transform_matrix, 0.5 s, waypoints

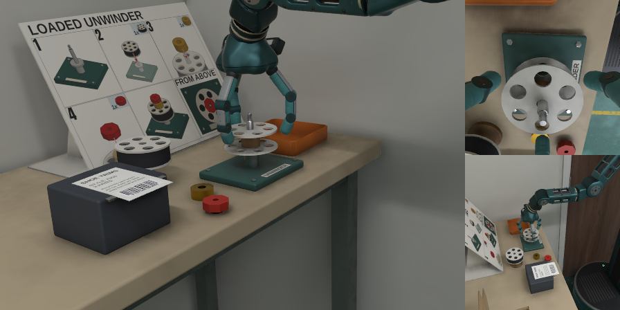R 608 -24 83, 0 1 -100, -88 47 1, 100, tips 0 -58 152, 50 29 152, -50 29 153. Base. Camera -1 746 346, 62 -73 -30, -77 -63 -5
matrix: -0.466 -0.885 -0.002 0.608 -0.885 0.466 0.007 -0.024 -0.005 0.005 -1.000 0.083; gripper: 0.100; thumb: 0.000 -0.058 0.152; index: 0.050 0.029 0.152; middle: -0.050 0.029 0.153
base: 0.000 0.000 0.000

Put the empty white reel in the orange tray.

matrix: -0.466 -0.885 0.001 0.608 -0.885 0.466 0.006 -0.024 -0.006 0.002 -1.000 0.082; gripper: 0.078; thumb: 0.000 -0.046 0.152; index: 0.040 0.023 0.152; middle: -0.041 0.023 0.153
